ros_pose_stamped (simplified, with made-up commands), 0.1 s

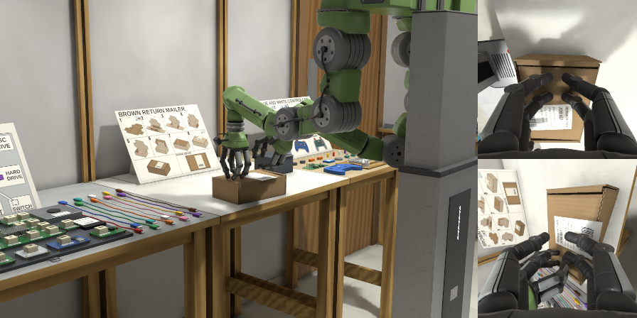R 503 8 132, 74 -4 -68, -67 4 -74, 22, tips 18 -19 147, 18 19 146, -18 19 147, -18 -19 146. L 554 89 85, 1 0 -100, 99 -12 1, 13, tips 19 14 147, 18 -15 146, -18 -14 146, -18 15 147. Base. Camera -771 1524 500, 66 -73 -18, -74 -67 0
right_pose: {position: {x: 0.5030, y: 0.0082, z: 0.1316}, orientation: {x: -0.628, y: 0.666, z: -0.293, w: 0.276}}
right_gripper: {position: 0.0224}
right_thumb: {thumb_x: 0.0182, thumb_y: -0.0191, thumb_z: 0.1466}
right_index: {index_x: 0.0184, index_y: 0.0193, index_z: 0.1464}
right_middle: {middle_x: -0.0184, middle_y: 0.0190, middle_z: 0.1468}
right_ring: {ring_x: -0.0184, ring_y: -0.0191, ring_z: 0.1463}
left_pose: {position: {x: 0.5535, y: 0.0887, z: 0.0850}, orientation: {x: 0.747, y: 0.664, z: 0.003, w: 0.004}}
left_gripper: {position: 0.0127}
left_thumb: {thumb_x: 0.0187, thumb_y: 0.0139, thumb_z: 0.1470}
left_index: {index_x: 0.0184, index_y: -0.0148, index_z: 0.1465}
left_middle: {middle_x: -0.0184, middle_y: -0.0143, middle_z: 0.1465}
left_ring: {ring_x: -0.0184, ring_y: 0.0150, ring_z: 0.1468}
base: {forward: 0.0000, left: 0.0000, turn_left: 0.000}

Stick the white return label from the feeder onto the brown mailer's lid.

right_pose: {position: {x: 0.5005, y: 0.0081, z: 0.1271}, orientation: {x: -0.635, y: 0.671, z: -0.277, w: 0.263}}
right_thumb: {thumb_x: 0.0182, thumb_y: -0.0184, thumb_z: 0.1465}
right_index: {index_x: 0.0184, index_y: 0.0201, index_z: 0.1464}
right_middle: {middle_x: -0.0184, middle_y: 0.0192, middle_z: 0.1466}
right_ring: {ring_x: -0.0184, ring_y: -0.0192, ring_z: 0.1463}
left_pose: {position: {x: 0.5531, y: 0.0891, z: 0.0815}, orientation: {x: 0.748, y: 0.664, z: 0.000, w: 0.001}}
left_gripper: {position: 0.0165}
left_thumb: {thumb_x: 0.0177, thumb_y: 0.0180, thumb_z: 0.1480}
left_index: {index_x: 0.0184, index_y: -0.0149, index_z: 0.1469}
left_middle: {middle_x: -0.0184, middle_y: -0.0148, middle_z: 0.1473}
left_ring: {ring_x: -0.0184, ring_y: 0.0173, ring_z: 0.1476}
